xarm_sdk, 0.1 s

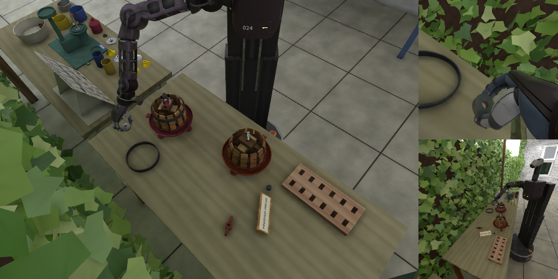R 340 -563 89, 7 7 -99, 73 -68 1, 33, tips 13 14 104, 20 60 105, 6 60 105, -8 34 49, -18 33 45. Base. Camera 1038 -55 1082, -54 -10 -83, -9 99 -7
arm.set_servo_cartesian([340.1, -562.8, 89.0, 179.5, -5.7, 47.1])
arm.set_gripper_position(350)
arm.move_thumb(12.5, 14.1, 104.2)
arm.move_index(20.3, 59.6, 105.4)
arm.move_middle(5.7, 60.1, 104.8)
arm.move_ring(-8.5, 33.7, 49.5)
arm.move_little(-17.7, 33.2, 44.7)
base.move(0.0, 0.0, 0.0)

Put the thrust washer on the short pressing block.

arm.set_servo_cartesian([360.5, -515.9, 111.2, 179.8, -6.4, 66.1])
arm.set_gripper_position(190)
arm.move_thumb(13.6, 28.3, 101.7)
arm.move_index(19.2, 52.2, 103.5)
arm.move_middle(4.7, 52.1, 102.8)
arm.move_ring(-8.4, 33.8, 48.8)
arm.move_little(-17.4, 33.2, 43.9)
base.move(0.0, -0.2, 0.0)
